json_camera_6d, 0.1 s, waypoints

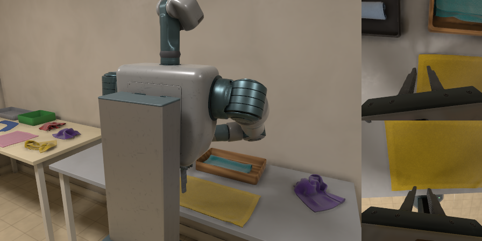R -4 320 1224, 5 97 25, 78 11 -61, 36. L 0 253 1450, 7 97 24, 95 1 -31, 36. Base. Camera 1532, 1 -96 -28
{"right": {"position": [-0.004, 0.320, 1.224], "rotation": [0.621, -0.228, 0.750, 0.782, 0.114, -0.613], "gripper": 0.036}, "left": {"position": [0.000, 0.253, 1.450], "rotation": [0.306, -0.248, 0.919, 0.950, 0.013, -0.313], "gripper": 0.036}, "base": [0.000, 0.000, 0.000]}

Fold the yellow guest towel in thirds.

{"right": {"position": [-0.070, 0.322, 1.261], "rotation": [0.562, -0.237, 0.793, 0.825, 0.094, -0.557], "gripper": 0.036}, "left": {"position": [0.011, 0.260, 1.469], "rotation": [0.429, -0.247, 0.869, 0.901, 0.045, -0.432], "gripper": 0.036}, "base": [0.000, 0.000, 0.000]}
